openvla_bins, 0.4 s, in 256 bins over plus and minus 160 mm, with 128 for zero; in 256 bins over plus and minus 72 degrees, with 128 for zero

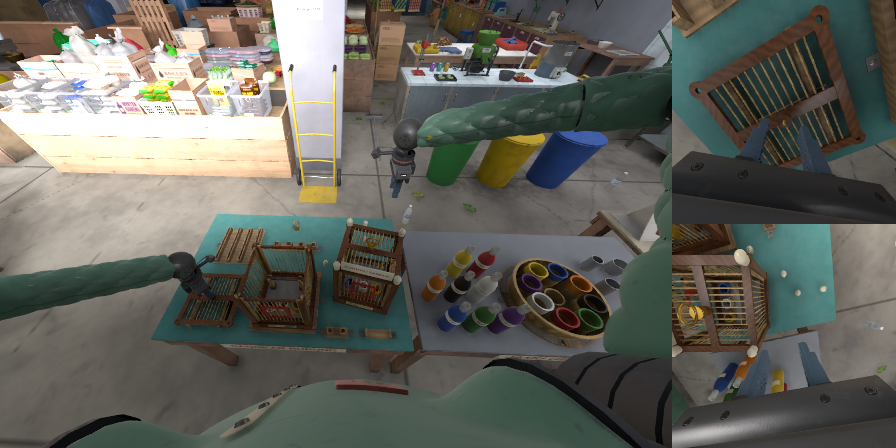R 209 -123 803, 0 65 76, 4 -76 65, 40. L -514 271 897, 0 65 76, 74 51 -44, 40. Base. Head -7 49. Camera 1679, 0 -65 -76

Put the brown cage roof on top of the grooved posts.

128 128 128 128 128 128 94 129 128 129 128 128 128 94 128 128 128 128 128
